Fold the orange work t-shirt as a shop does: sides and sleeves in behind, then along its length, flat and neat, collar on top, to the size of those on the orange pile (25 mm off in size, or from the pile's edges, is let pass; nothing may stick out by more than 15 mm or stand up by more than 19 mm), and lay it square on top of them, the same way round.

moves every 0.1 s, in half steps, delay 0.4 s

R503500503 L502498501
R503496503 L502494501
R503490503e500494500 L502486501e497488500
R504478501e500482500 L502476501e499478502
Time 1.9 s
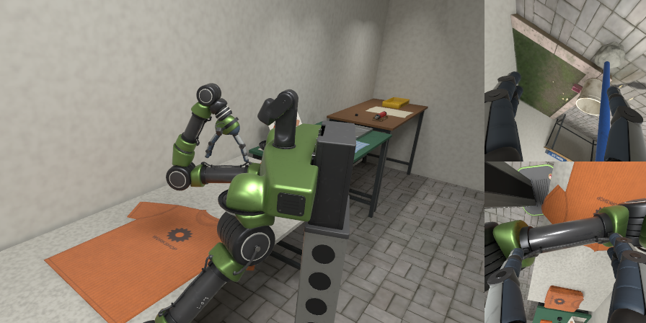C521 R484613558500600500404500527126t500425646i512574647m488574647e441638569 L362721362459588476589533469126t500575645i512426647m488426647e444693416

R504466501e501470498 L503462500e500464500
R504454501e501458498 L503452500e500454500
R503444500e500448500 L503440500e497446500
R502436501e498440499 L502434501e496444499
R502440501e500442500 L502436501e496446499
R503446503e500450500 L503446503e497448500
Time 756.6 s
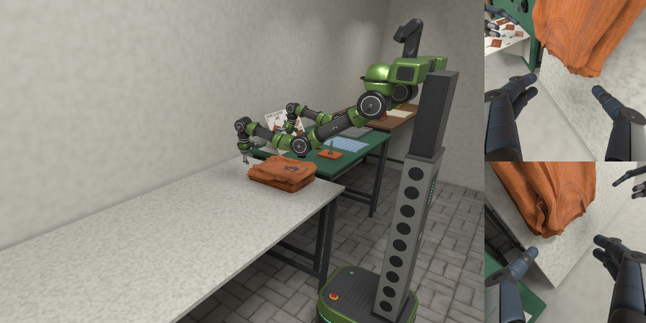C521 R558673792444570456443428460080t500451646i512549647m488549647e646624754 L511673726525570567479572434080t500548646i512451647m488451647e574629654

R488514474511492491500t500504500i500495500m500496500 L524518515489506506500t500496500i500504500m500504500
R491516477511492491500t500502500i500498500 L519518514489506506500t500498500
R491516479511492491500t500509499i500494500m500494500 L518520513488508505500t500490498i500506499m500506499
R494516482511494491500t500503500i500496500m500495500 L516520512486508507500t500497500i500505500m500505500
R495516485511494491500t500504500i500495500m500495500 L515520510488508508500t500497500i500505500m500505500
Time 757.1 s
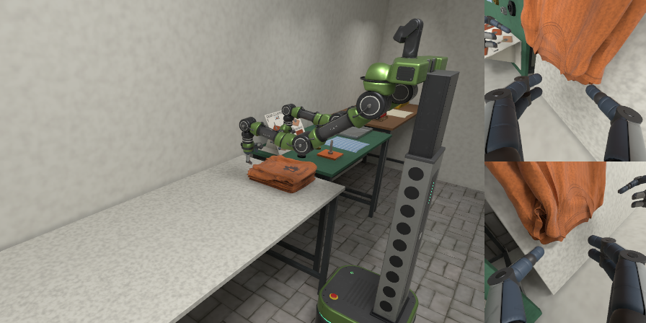C521 R555676787451576458441435452067t500458646i512542647m488543647e642623750 L516677730524576560473565429067t500541646i512457647m488457647e577630658

R496516486508494491500i500496500m500495500 L513518509488506508500i500505500m500505500
R498516487508492491500t500506499i500496499m500496499 L510518506489506506500t500493499i500505499m500505499
R499518489508494491500t500502500i500497500m500497500 L509518505490506505500t500498500i500503500m500503500
R501518490509496492500t500506499i500495499m500495499 L509520502490504505500t500494499i500505499m500505499
R501518493508496494500t500514497i500488498m500488498 L507520501492502506500t500486497i500512498m500512498
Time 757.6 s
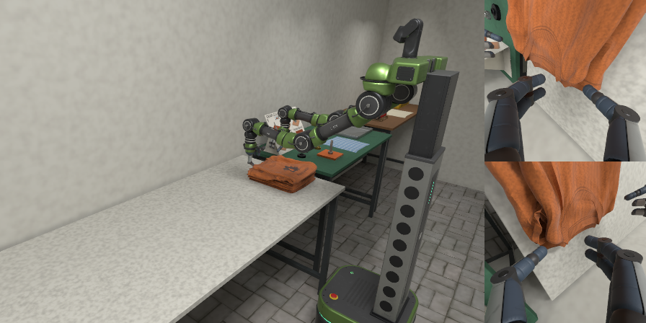C521 R553680783459582461439443444056t500464646i512536647m488538647e639621747 L519682733524582552466557425056t500536645i512463647m488463647e579629662

R502520494507496495500t500502500i500496500m500495500 L507522501493502505500t500498500i500504500m500504500
R502520494507496495500t500504500i500496500m500496500 L507522501493502505500t500496500i500504500m500504500
R502522494507498495500t500496502i500501501m500500501 L504522501492504503500t500504502i500500501m500500501
R501522496508498494500t500501500i500499500 L504520501492504503500t500499501
R503520497507498492500t500498501i500500501 L503518500492504503500t500502501i500500501m500500501
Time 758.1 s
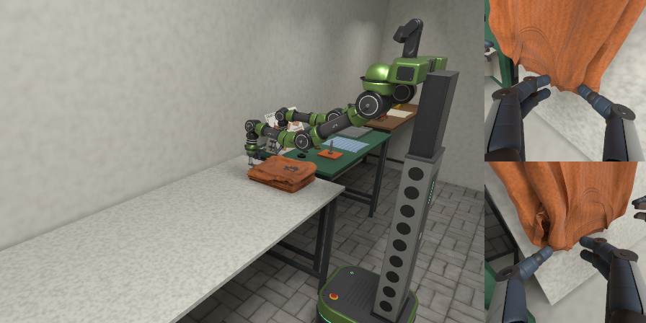C521 R552685782465587465438451439034t500475644i512526645m488527645e635617745 L520687734522587545461550422034t500524643i512473645m488473645e580627665

R504512495i500500501 L504512498495502503500
Lt500502500
hold
hold
hold
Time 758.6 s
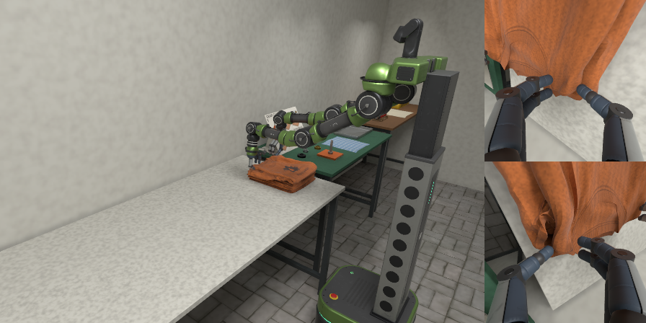C521 R552690782470590468438456436037t500473645i512527646m488527646e632613745 L520691735521589540458545421036t500527645i512473646m488473646e580625668

hold
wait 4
R512500492500500503500t500501500i500499500m500499500 L505500497t500498500i500502500m500502500
R519502487499500504500m500501500 L507502495503500500500t500494499i500505499m500505499
R523504486t500505499i500496499m500497500 L510504495t500498500i500502500m500502500
R520502486497500503500t500502500i500498500 L510504495504500498500t500493499i500506499m500506499
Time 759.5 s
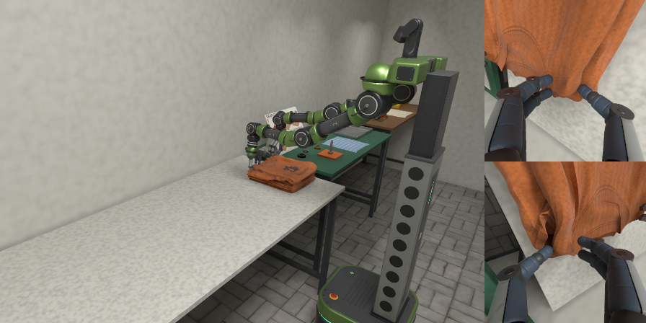C521 R552690782470590468437457435038t500472646i512527647m488527646e630610745 L520692735520590539458544421038t500528645i512473647m488473647e580625668

R516500487496500505500t500505499i500496499m500496499 Lt500501500i500500501m500500501
R512500489496500505500t500501500i500498500m500498500 L505502497504500498500m500499500
R507500492496500505500t500505499i500496499m500497499 L506502500505500497500t500501501i500499501m500499501
R504500493496500505500t500501501i500498501m500498501 L506502500505500497500t500498501i500502500m500502500
R502500494495500506500t500504499i500498500m500498500 L506500500505500497500t500496499i500505498m500505499
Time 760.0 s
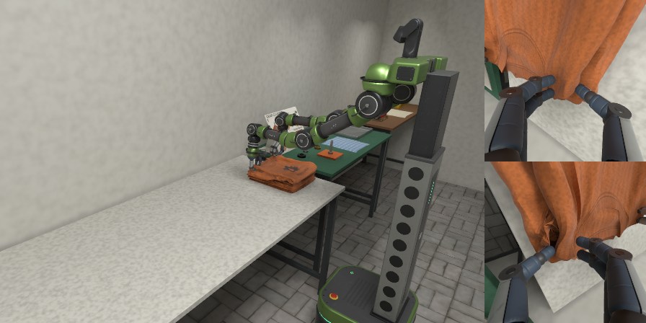C521 R555691779468589467438454436031t500476645i512524646m488524646e636622743 L522693734521589541458546422027t500522645i512478646m488478646e581627667

R502500494495500506500t500510497i500493498m500493498 L506500500507500495500t500497500i500503500m500503500
R501498496495500506500t500501500i500499500m500499500 L504500501508500497500t500496499i500504499m500503499
R501498496495500506500t500507498i500493499m500494499 L504500501508500497500t500490497i500508498m500507498
R503498497495500506500t500514494i500487496m500488496 L504498498508500497500t500498500i500502500m500502500
R504500498492500506500t500523489i500481493m500481493 L504498498508500497500t500490497i500508498m500509498
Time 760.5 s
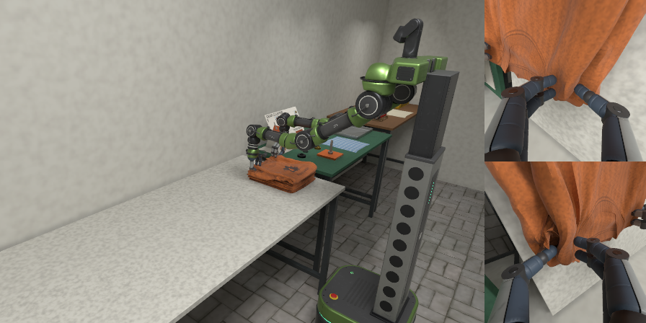C521 R555691778465587465440451437024t500480645i512521646m488521646e638624742 L522693734523587543459549423025t500522645i512480646m488479646e581628666

R506500500492500506500t500517492 L503498497508500497500t500482492i500515494m500515494
R506500500492500506500t500510496i500490496m500490497 L501498496508500497500t500477488i500520492m500520492
R506498500495500506500t500507498i500492498m500493499 L501500496507500495500t500484492
R506498500495500506500t500509496i500490496m500491497 L501500493507500495500t500487494i500513495m500512496
R506498500495500506500t500510496i500489496 L502500494508500497500
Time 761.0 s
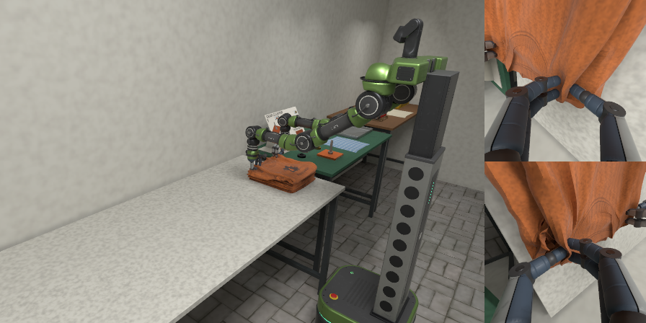C521 R555692778462584461442445440000t500495639i512509643m488509643e640625743 L522694735525584548461555426009t500513643i512487645m488487645e581629664

R506498500493500508500m500490496 L501498493508500497500t500484492i500515494m500514494
R504498501495500506500 L501498496508500497500
R504498501495500506500t500514493i500486494m500487495 Lt500480489i500518492m500517492
R504498501496500505500t500515492i500484493m500486494 L501498496505500497500t500478487i500519490m500518491
R507498501496500505500t500519489i500482491m500483492 L501498496505500497500i500520490m500519491
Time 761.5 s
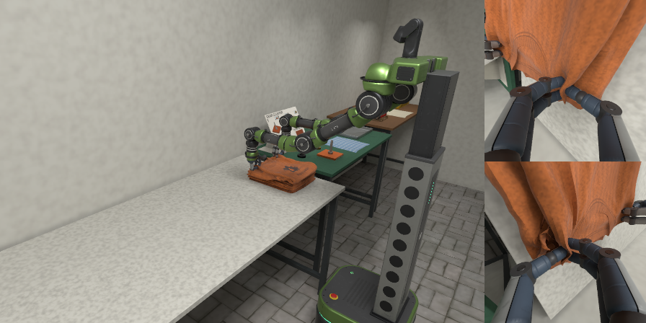C521 R555692778458580457445440443000t500495641i512509644m488509644e642627744 L522694734528580553462560430000t500508641i512491644m488492644e581630662

R507498501496500505500t500521487i500480490m500481490 L500498494505500497500t500478487
R506498500496500505500t500522486i500479489m500480490 L500496494505500497500i500521489m500519490
R503496500496500505500 L501496496505500497500t500478487m500520490
R504496501495500503500 L501496496505500497500
R504496501495500503500 L501496496504500498500
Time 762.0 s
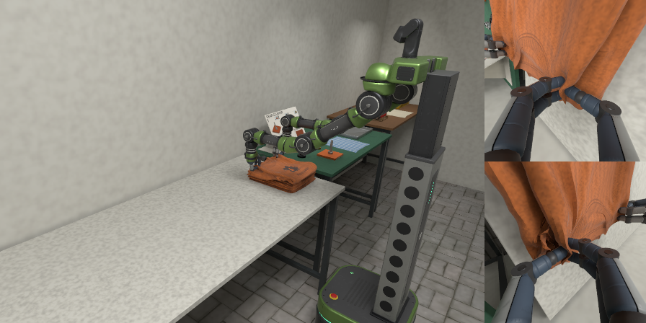C521 R556692779455577454447436444000t500495641i512508644m488508644e643627745 L522694734530577556464564432000t500507641i512491644m488492644e580631661

L501496496504500498500
R504494498497500503500 L503494497504500498500t500478487
R506494500497500503500 L503494497504500498500
R506492500497500503500 L503492497504500498500
R506492500497500503500 L501492496
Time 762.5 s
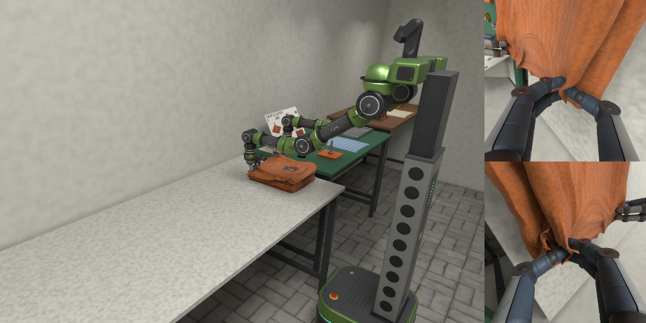C521 R556691779453574452449433447000t500495641i512508644m488508644e644628746 L522693733531574559465567434000t500506641i512492644m488492644e579631660

L503494497503500500500
L503496497
hold
Li500521489
hold
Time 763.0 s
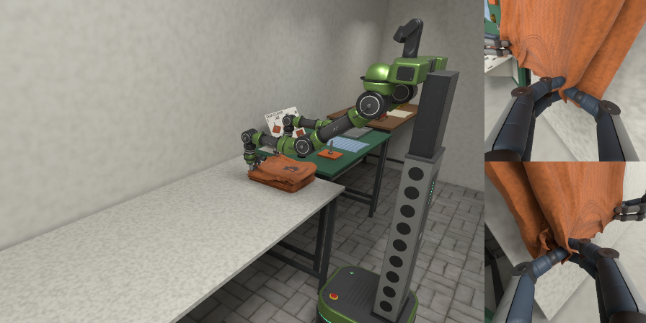C521 R556690779452572450450431448000t500495641i512508644m488508644e644628747 L522692733532572561466569436000t500506641i512492644m488492644e579632659

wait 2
R501496498 L501496498
R501492498500500503500 L501490498502500501500
R504486498500502506500 L503482497506500502500
R507482498502502510500 L504478495507498504500
R508478497502502510500 L505474494509498505500
R508478497502502510500 L505472494509498505500
R508476497501502511500 L508472494512498505500
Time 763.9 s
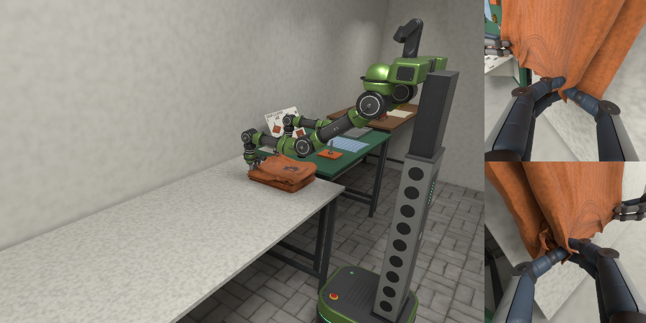C521 R556690779451572450451430448000t500495641i512508644m488508644e645628747 L521692733532572562466570437000t500506641i512492644m488492644e579632658

R511476496502502513500 L509470492512498505500
R512476495502502513500 L511470491512498505500
R514476493504502514500 L511470491512498508500
R514474493503502515500 L512472489512498508500
R515472492503500515500 L513472488512500508500
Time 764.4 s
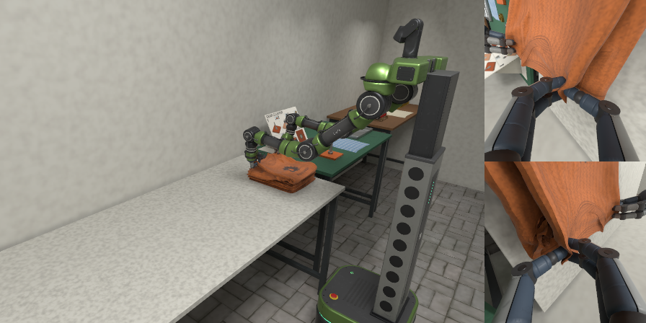C521 R557686779445568452455427448000t500496641i512508644m488508644e649634744 L522686732529569567464572441000t500506641i512492644m488492644e583637655

R519472490503500515500 L515470486513500506500
R522472487504500514500 L519470484515502507500
R523472486504498514500 L521470481513502509500
R526472483504498514500 L524472481513502509500
R527474481504498514500 L525476480512502508500
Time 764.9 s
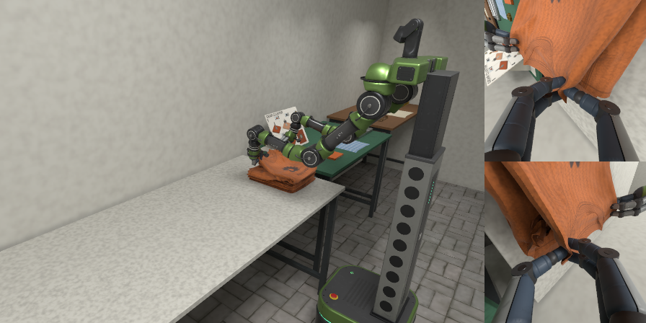C521 R560680778438564454462424447000t500496641i512508644m488508644e655641741 L524681730524564573461575447000t500506641i512492644m488492644e587643650

R528478482503498515500 L525480480512502508500
R528484482503498515500 L527484478512502508500
R528490482502498513500 L528490480512500508500
R528494480502500510500 L528494480510500506500
R527496478501500508500 L527496481507500504500
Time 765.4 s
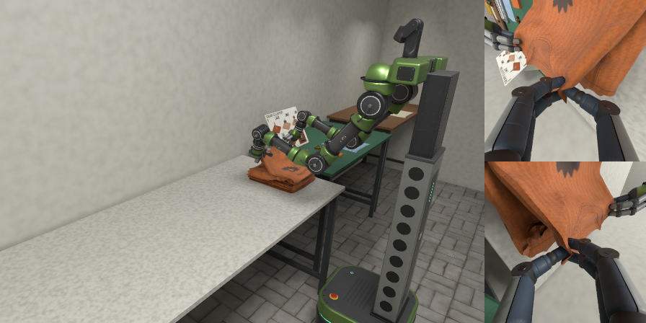C521 R564675775432558456470423444000t500496641i512508644m488508644e662647737 L528675727522558578456577454000t500505641i512492644m488492644e593649645

R528500480 L525498480506502502500
R527500481500498506500 L525500480504502501500
R526502483 L525502480504502501500
R524504481500498506500 L527504481
R524504481 L526504483504500501500
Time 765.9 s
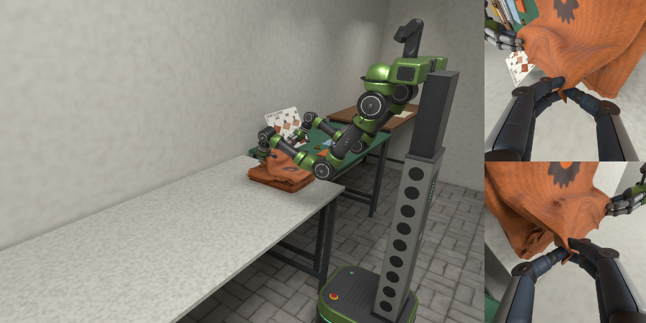C521 R570673771428553456477421443000t500496641i512508644m488508644e669653732 L534673723519554582452578460000t500505641i512493644m488492644e600654639

R524506481 L524506484
R523504486500500503500 L522506484503502500500
L515504489503502500500
hold
hold
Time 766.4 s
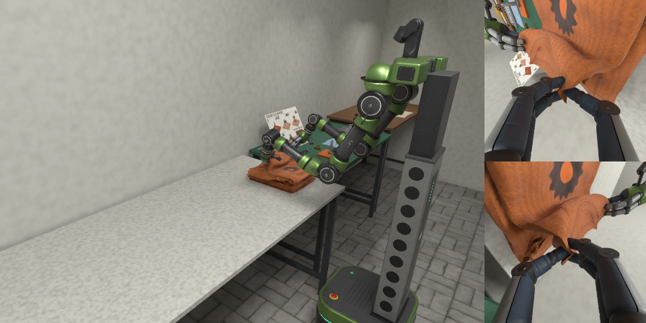C521 R575674767426551455480421442000t500496641i512508644m488508644e675656728 L539674719519551584452579463000t500505641i512493644m488492644e606657635

R501500498
hold
hold
hold
hold
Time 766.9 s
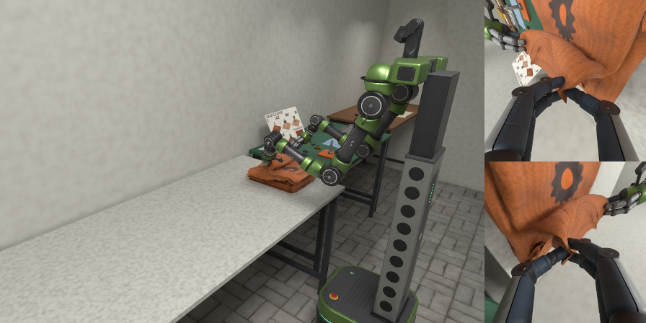C521 R577675766426550455481421442000t500496641i512508644m488508644e678658726 L541675718520550584451580464000t500505641i512493644m488492644e608658633

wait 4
R511502494497500497500 L509502492495500496500
R519506487494500492500 L519506487494500492500
R526510483492498488500 L526510483491498489500
R526512483491498487500 L526510483492498488500
R523512483491498487500 L523512483491500487500
R520514486491500487500 L520514486491500487500
R519516487491500487500 L517516486491500487500
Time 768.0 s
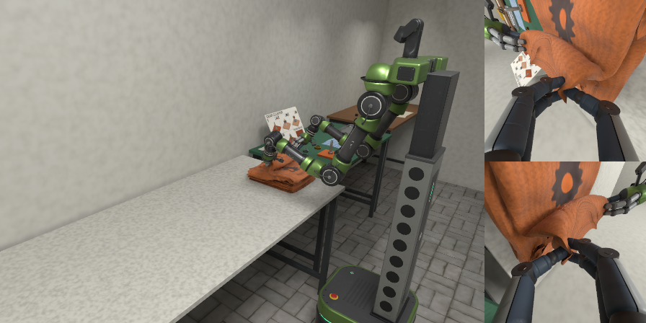C521 R579676765427551454479420444000t500496641i512508644m488508644e678658726 L542676717521552583454580462000t500505641i512493644m488492644e609659633

R516518487491500487500 L516518487491500487500
R515520489491500487500 L515520489491502487500
R515522489491500487500 L513520491489502488500
R512518492491500487500 L512518492489500488500
R508514494492500488500t500520488i500481490m500482491 L509514492491500489500t500480488i500519490m500519490
